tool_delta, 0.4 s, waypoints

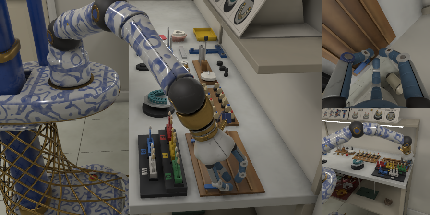R 166 562 604, 45 89 -2, 42 -23 -88, 15, tips 0 -15 147, 13 8 147, -13 8 147. Base. Camera 596, 0 52 86, 100 0 0

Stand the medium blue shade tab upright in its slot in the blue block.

R496498510501499499499t500501500i499499500m501499500
